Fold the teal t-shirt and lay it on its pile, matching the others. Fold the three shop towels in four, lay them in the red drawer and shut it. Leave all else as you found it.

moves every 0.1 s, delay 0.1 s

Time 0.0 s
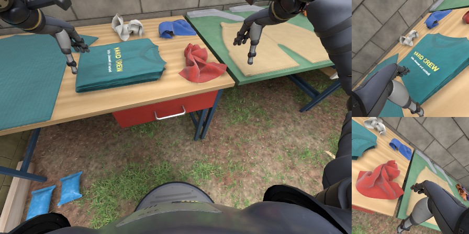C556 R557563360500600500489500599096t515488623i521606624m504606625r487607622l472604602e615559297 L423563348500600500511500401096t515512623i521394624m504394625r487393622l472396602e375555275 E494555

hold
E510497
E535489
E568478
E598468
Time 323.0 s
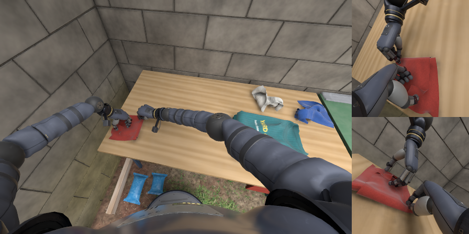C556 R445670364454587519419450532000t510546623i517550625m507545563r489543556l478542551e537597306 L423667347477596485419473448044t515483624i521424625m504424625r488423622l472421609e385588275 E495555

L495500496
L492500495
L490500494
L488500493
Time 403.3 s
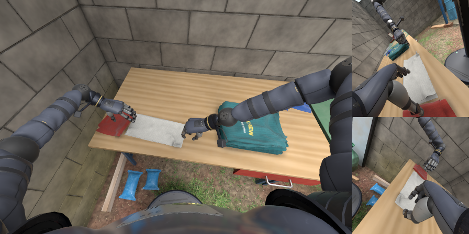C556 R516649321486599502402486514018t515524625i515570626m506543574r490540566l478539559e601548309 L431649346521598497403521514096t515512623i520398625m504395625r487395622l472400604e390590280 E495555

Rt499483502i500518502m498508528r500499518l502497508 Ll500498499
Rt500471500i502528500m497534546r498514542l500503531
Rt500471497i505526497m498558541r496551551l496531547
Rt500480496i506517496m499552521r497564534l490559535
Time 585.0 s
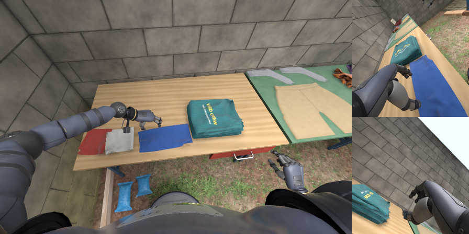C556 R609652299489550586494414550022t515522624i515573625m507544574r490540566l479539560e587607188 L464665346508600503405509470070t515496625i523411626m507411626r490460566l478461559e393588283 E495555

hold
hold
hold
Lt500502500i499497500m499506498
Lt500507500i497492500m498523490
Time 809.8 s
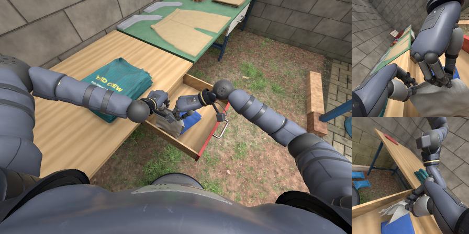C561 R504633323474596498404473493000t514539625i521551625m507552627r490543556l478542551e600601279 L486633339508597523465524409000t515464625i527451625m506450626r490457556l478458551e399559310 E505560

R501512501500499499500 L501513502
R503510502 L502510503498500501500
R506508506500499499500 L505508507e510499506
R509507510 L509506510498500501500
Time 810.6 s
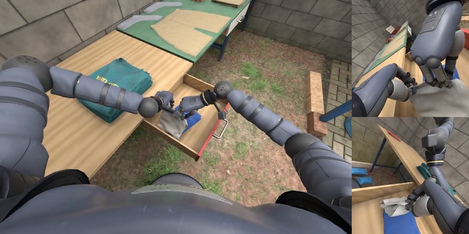C561 R510642330476597498403476491000t514539625i521551625m507552627r490543556l478542551e598602279 L492642346506598517465518408000t515464625i527451625m506450626r490457556l478458551e407562314 E505560

R509507511500499499500 L509507511498500501500
R509507510 L509507511498500501500
R508506509500500499500 L508506510498500501500
R507505508 L507505508
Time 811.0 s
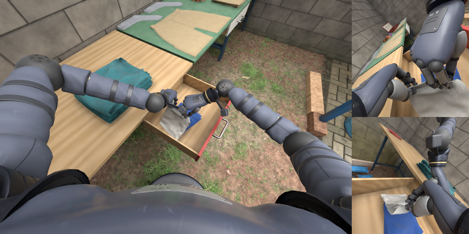C561 R514645334477597497403477490000t514539625i521551625m507552627r490543556l478542551e597602280 L496645351505599513465514407000t515464625i527451625m506450626r490457556l478458551e412563316 E505560

R506504506500499499500 L505503506499500500500
R504503504 L504503504e506497503
Le504498502
hold
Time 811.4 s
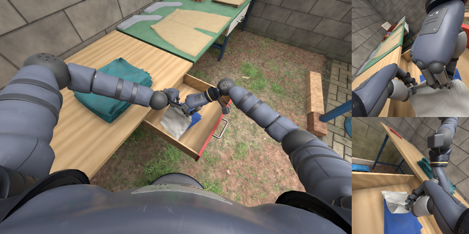C561 R516647337478597497403477489000t514539625i521551625m507552627r490543556l478542551e596601281 L498647353505599512465513407000t515464625i527451625m506450626r490457556l478458551e416563318 E505560

hold
hold
R502502502 L502501502499500501500
R505504504500500499500 L504503505
R507505507 L507505508498500501500
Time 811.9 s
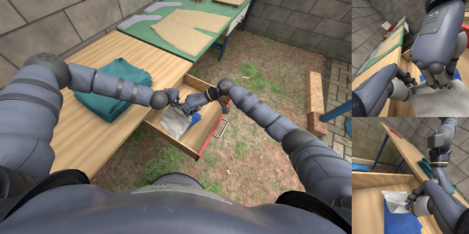C560 R516647337478597497403478489000t514539625i521551625m507552627r490543556l478542551e596601282 L498647353504599511465512407000t515464625i527451625m506450626r490457556l478458551e417563318 E505560

R508507509500499499500 L509507510
R508508509 L508508511498500501500
R508509508500499499500 L508509509497500501500
R508510508 L508509509497500501500
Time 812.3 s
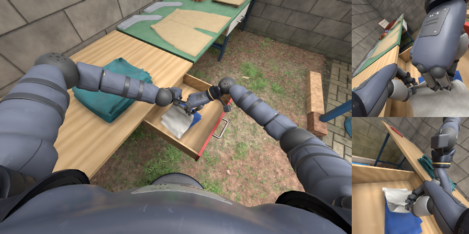C561 R519650340479598497403479488000t514539625i521552625m507552627r490543556l478542551e595601283 L502650357503600508465509407000t515464625i527451625m506450626r490457556l478458551e422564319 E505560

R507510508501499499500 L507510508498500501500
R506511507 L507511508498500501500e515502503
R506512506500499499500 L506512507497500501500
R506513506 L506513507497500501500
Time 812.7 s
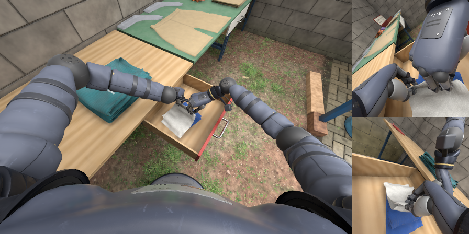C560 R522654344480598498403480487000t514539625i521552625m507552627r490543556l478542551e593601284 L505655361501600504465504406000t515464625i527451625m506450626r490457556l478458551e428565321 E505560

R506513506500499498500 L506513507497500501500
R506513506 L505513506496500501500
R505513506 L505513506496500502500
R505513505501499499500 L505513507496500502500
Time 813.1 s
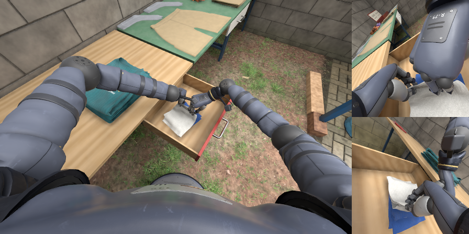C561 R525660347482598497403482485000t514539625i521552625m507552627r490543556l478542551e589602286 L507660363500600498465498406000t515464625i527451625m506449626r490457556l478458551e434568321 E505560

R505513505501499498500 L506513506495500502500e511513497
R504512504 L504512505495501502500
R503511503500500498500 L503511504496500502500
R502508502 L503507504497500501500
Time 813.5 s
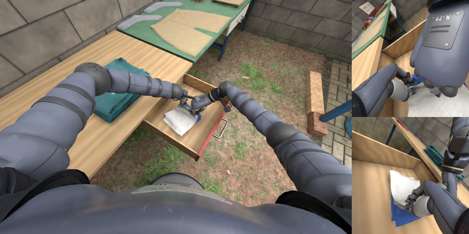C561 R527666349483599497403483484000t514539625i521552625m507552627r490543556l478542551e586602288 L509666366496599491465490407000t515464625i527451625m506449626r490457556l478458551e440572320 E505560

R502505502 L502505502498500501500
L501502501499500500500
hold
R500500500
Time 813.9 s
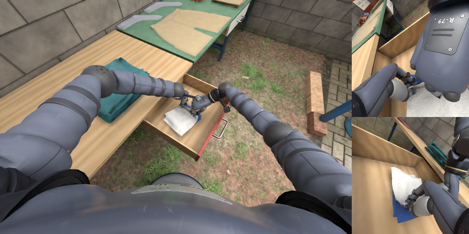C561 R528669350484599497403484484000t514539625i521552625m507552627r490543556l478542551e584602288 L510669367495599487465486407000t515464625i527451625m506449626r490457556l478458551e443574320 E505560

hold
hold
R502500500500500499500t505533484i499484493m498481489 L501500501t504466484m499516490
R503500500t503519492i501494497m499492494r500498502l501499502 L501500503501501500500t503479492i495503498m500505495r500501502l500500501
R504500500500500498500t502495498i503510500m500510497r500499505l500499504 L501500503502501499500t501502498i498488501m501487499r500502507l501502506
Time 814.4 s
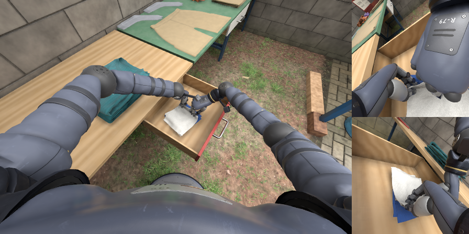C560 R528669350485599498402485484000t514539625i520552625m506552627r490543556l478542551e584602289 L510669367495599487465486407000t515464625i527451625m506449626r490457556l478458551e443574320 E505560

R504500500500500498500t501482500i503517501m500519498r500498509l501498508 L501500503502501499500t500514500i499482501m500484500r500502508l501502507
R503500500501500498500t500480500i502519500m500518499 L501500504502501500500t500518500i499481499m500481499
R502500501501500498500t500485501m500512501l501499504 L502500503502501500500i498485500m500487500r500501503l500501503
R503500501500500498500t500495500m500504500r500500502 L502500503502500499500t500505500i499493500m500494500r500500502
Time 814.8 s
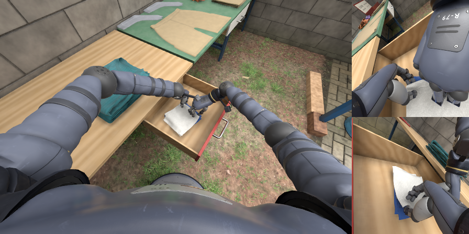C561 R530669350488599498402488484028t515526624i523567626m506569625r490541564l478540558e585602288 L511669368496599490463489408026t515474624i525434626m506433625r490459564l479460558e443574320 E505560

R503499501500500498500i500501500 L502500503502500499500i500499500
R503499500500500498500t500501500 L502500503502501499500t500499500m500501500r500500501
R503500500500500498500 L502499503502501499500i500501500
R503500501501500498500 L501499503502501499500
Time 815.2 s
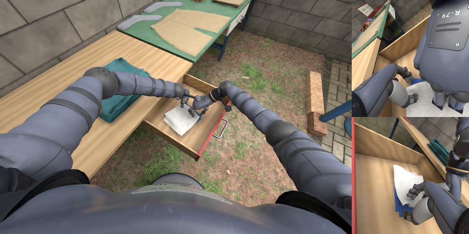C561 R531669350491600498402491484037t515521624i524572625m506573625r490541566l479539559e586601289 L512669370497600493462492408037t515479624i524427625m506427625r490459566l478461559e444575320 E505560

R503500501 L501500503
R502500500500500499500
hold
hold
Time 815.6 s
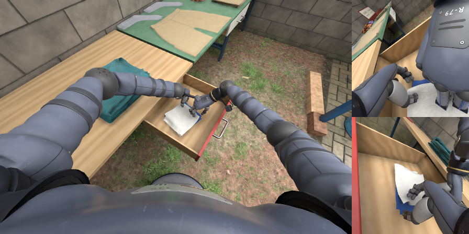C561 R533669351493600499402493484036t515521624i524572625m506573625r490541566l479539559e586601289 L513669371498600495462494408036t515479624i524428625m506428625r490460566l478461559e444575319 E505560

hold
R501496501 L501496502502500499500
R503491502500500501500 L502491503503500499500
R504486502500501502500e509494501 L502486503504501499500
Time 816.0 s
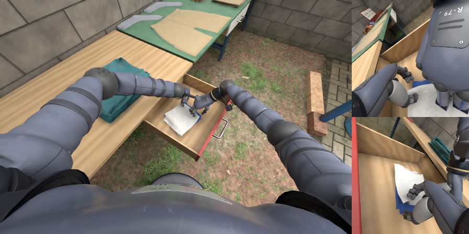C561 R533668351493600499402493484036t515521624i524572625m506573625r490541566l479539559e586600289 L513668372499600496461496408036t515479624i524428625m506428625r490460566l478461559e444575319 E505560

R503483501500502502500 L501483503504501498500
R502481500500504502500 L501481501503502498500e491488503
R501480500499507503500 L500481500503503499500e491486503
R500481499499507503500 L499480499503503499500e490489503
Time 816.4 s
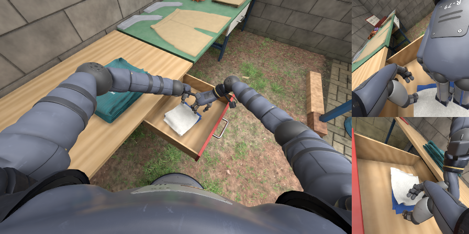C561 R534660351490599499401490489036t515521624i524572625m506573625r490541566l479539559e591598288 L514660373501600502459502409036t515479624i524428625m506428625r490460566l478461559e440572320 E505560

R499481499500507503500 L499481498503503498500e488489502
R499480499500507503500 L499480498503503498500
R498480498500507502500 L499480497502503499500
R498482497500507502500 L498481497502503499500
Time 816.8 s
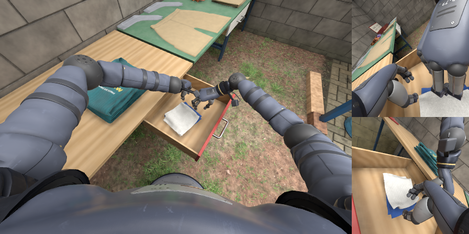C561 R534651351485599500401485500036t515521624i524572625m506573625r490541566l479539559e597598285 L513652372503600506455507411036t515479624i524428625m506428625r490460566l478461559e435566321 E505560

R497485498500506502500 L498484497502502499500
R497489498500504502500 L498488498502501499500
R498492498500502501500 L499492498501501499500
L499497499500501500500
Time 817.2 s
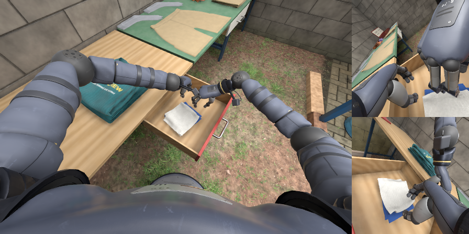C560 R532645350483599501402483507036t515521624i524572625m506573625r490541566l479539559e601597282 L513645371505599509453511412036t515479624i524428625m506428625r490460566l478461559e431563322 E505560

R500498500
hold
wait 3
L501499499
hold
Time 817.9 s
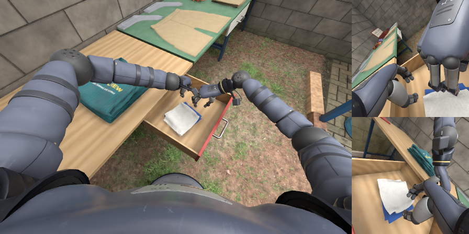C560 R532645350483599501402483507036t515521624i524572625m506573625r490541566l479539559e601597282 L512645371505599509452510413036t515479624i524428625m506428625r490460566l478461559e430562321 E505560

hold
R500500500500501500500 L500500500
hold
hold
R495493499500503500500 L499494500500503500500
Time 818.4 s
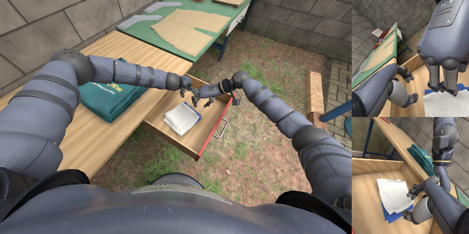C560 R532645350483599502402483508036t515521624i524572625m506573625r490541566l479539559e602597282 L513645371505599509452510413036t515479624i524428625m506428625r490460566l478461559e430562322 E505560

R489485498500507500500 L497486499500507500500
R483477496500511500500 L494478499499511501500e490474501
R479471495500514500500 L492474499499514501500e491466501
R477471496500516500500 L492473500499515501500
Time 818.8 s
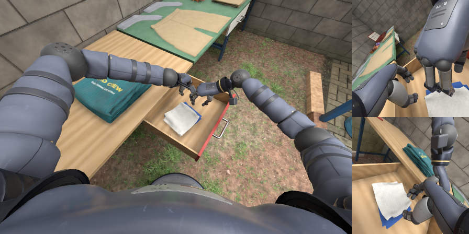C561 R528639349483599503403483518036t515521624i524572625m506573625r490541566l479539559e603596281 L511639371505600508444510418036t515479624i524428625m506428625r490460566l478461559e428556322 E505560

R476474497500516501500 L491476499498515501500
R475479498500515501500 L490480500498515501500e495470497
R474482498500514500500 L490482501499515501500e494480497
R473485498499513500500 L489484501499515501500e489494497
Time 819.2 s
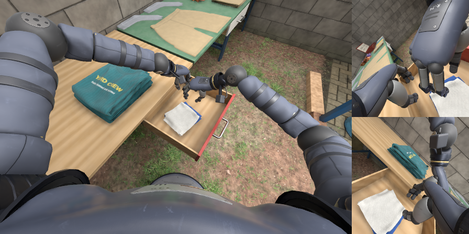C560 R517627348484598507410482540036t515521624i524572625m506573625r490541566l479539559e603594282 L507629371505600505426507433036t515479624i524428625m506428625r490460566l478461559e425542321 E505560

R473487499499511500500e486500512 L489486501499515501500e481509495
R473488500500510499500 L488488501500516501500
R472488500500511499500 L487488501500517501500
R472489500499511500500 L486488502499516502500
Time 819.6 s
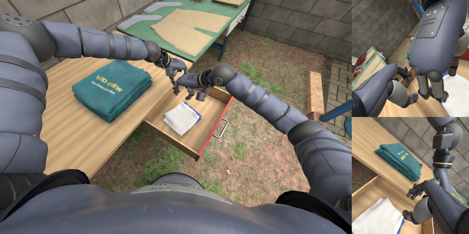C560 R506621348486599509418483555036t515521624i524572625m506573625r490541566l479539559e597594287 L503622371505600503413506451036t515479624i524428625m506428625r490460566l478461559e418543319 E505560

R472489501499510500500 L486488502499516502500
R471490502500510500500 L486489503500516501500
R471491502500511499500 L485491503500516501500
R470492502500511499500 L484492504500516501500
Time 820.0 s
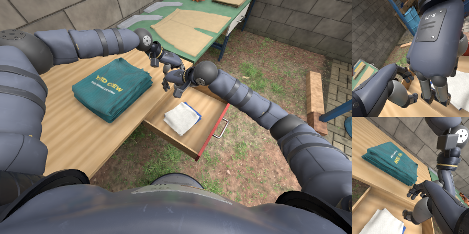C560 R493616348488599510428484568036t515521624i524572625m506573625r490541566l479539559e585596293 L496617372503600502404503474036t515479624i524428625m506428625r490460566l478461559e413550318 E505560

R469493502500510500500 L483492504500516501500
R469495503500510500500 L483494504500516502500e505501502
R470495504500510499500 L484495504500516502500
R472497504500509499500 L485496504499514501500
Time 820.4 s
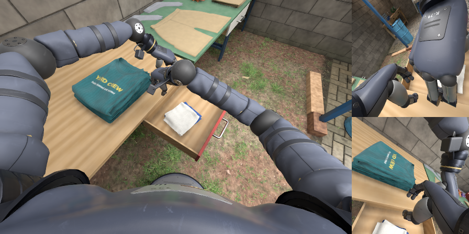C561 R480614349491599512440485579036t515521624i524572625m506573625r490541566l479539559e570597297 L489614374502600501400502498036t515479624i524428625m506428625r490460566l478461559e413553317 E505560

R475499503500508500500 L485499504499512501500
R481498503500506500500e479496508 L489498504500509501500
R487499502500504500500e488494509 L493499502500506501500
R494499501500502500500 L497499501500503501500e503499501
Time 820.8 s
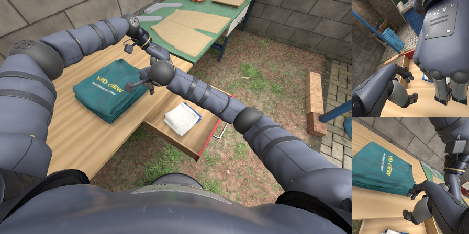C560 R469613351493599512450486586036t515521624i524572625m506573625r490541566l479539559e558595300 L483613375501600500401501516036t515479624i524428625m506428625r490460566l478461559e416555318 E505560

R499499500 L499499501500501500500e502496501
hold
hold
hold
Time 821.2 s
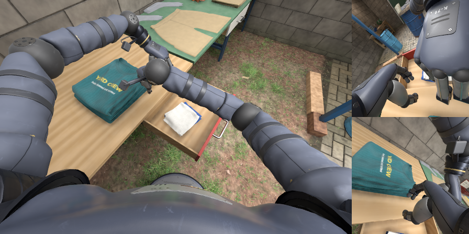C560 R467613351493599512452486586036t515521624i524572625m506573625r490541566l479539559e556593301 L482613376500600500402500519036t515479624i524428625m506428625r490460566l478461559e416554319 E505560

B500500504
B500500511
L500500499 B500500519
B500500527
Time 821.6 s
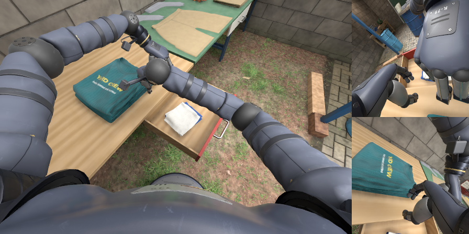C561 R467613351493599512452486586036t515521624i524572625m506573625r490541566l479539559e556593301 L482613376500600500402500519036t515479624i524428625m506428625r490460566l478461559e416554319 E505560

R498500499 L498500500 B500500534
B500500541
B500500547
L499500499 B500500553
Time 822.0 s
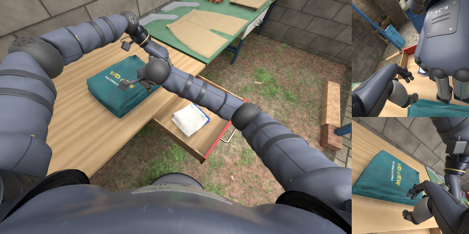C561 R467613351493599512452486586036t515521624i524572625m506573625r490541566l479539559e556593301 L482613376500600500402500519036t515479624i524428625m506428625r490460566l478461559e416554319 E505560

R499500500 B500500558
B500500564
B500500569
B500500572
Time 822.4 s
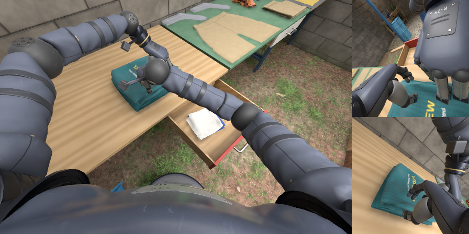C561 R467613351493599512452486586036t515521624i524572625m506573625r490541566l479539559e556593301 L481613376500600500402500519036t515479624i524428625m506428625r490460566l478461559e416554319 E505560

R499499499 B500500575
B500500578
L499499500 B500500581
B500500582
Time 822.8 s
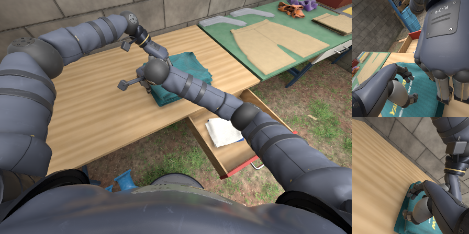C561 R467613351493599512452486586036t515521624i524572625m506573625r490541566l479539559e556593301 L481613376500600500402500519036t515479624i524428625m506428625r490460566l478461559e416554319 E505560

B500500583
B500500582
B500500581
L501500499 B500500580
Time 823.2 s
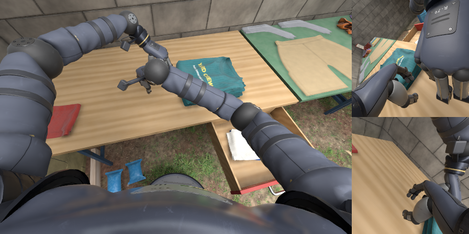C561 R467613351493599512452486586036t515521624i524572625m506573625r490541566l479539559e556593301 L481613376500600500402501519036t515479624i524428625m506428625r490460566l478461559e416554318 E505560

B500500578
B500500574
B500500570
B500500566
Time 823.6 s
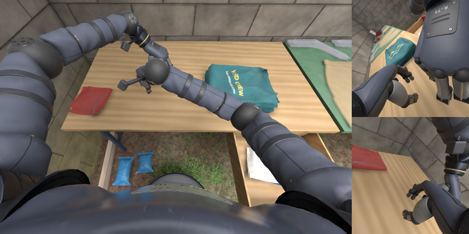C561 R467613351493599512452486586036t515521624i524572625m506573625r490541566l479539559e556593301 L481613376501600500402501519036t515479624i524428625m506428625r490460566l478461559e416554319 E505560

B500500561
R501500500 B500500555
B500500550
B500500544
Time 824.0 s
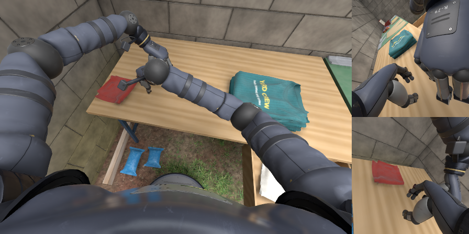C561 R467613351493599512452486586036t515521624i524572625m506573625r490541566l479539559e556593301 L481613376501600500402501519036t515479624i524428625m506428625r490460566l478461559e416554319 E505560

L502499500 B500500536
B500500529
R502500500 B500500522
L501500500 B500500515
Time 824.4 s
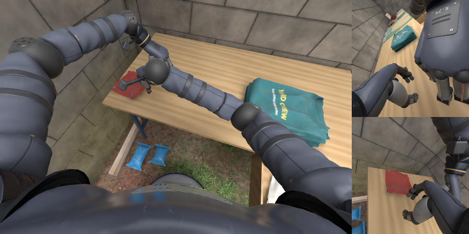C560 R467613351493599512452486586036t515521624i524572625m506573625r490541566l479539559e556593301 L482613376501600500402501519036t515479624i524428625m506428625r490460566l478461559e417554319 E505560

hold
R501499500 B506500501
B519500499
R501501502 B531500500
